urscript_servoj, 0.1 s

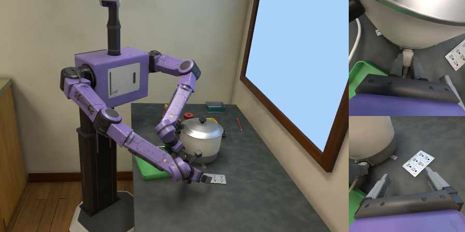R joints 74 9 75 34 139 70 -118, 626 17 46, -6 83 -56, 100 7 0, 94. L joints 100 -2 51 83 -52 -100 13, 473 60 44, 7 52 -85, 99 -12 1, 24. Torso joints 813. Base. Camera 1249 -927 877, -58 68 -44, 74 67 8
servoj([1.2932, 0.1577, 1.3022, 0.6011, 2.4331, 1.2170, -2.0514]) # right
rq_move(0) # right
servoj([1.7526, -0.0322, 0.8936, 1.4412, -0.9154, -1.7399, 0.2311]) # left
rq_move(189) # left
set_torso([0.813])
set_base([0.000, 0.000, 0.0000])

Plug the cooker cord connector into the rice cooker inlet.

servoj([1.2957, 0.1525, 1.3003, 0.6059, 2.4318, 1.2071, -2.0394]) # right
servoj([1.7575, 0.0023, 0.8793, 1.4674, -0.9279, -1.7426, 0.2291]) # left
rq_move(255) # left
set_base([0.000, 0.000, -0.0003])
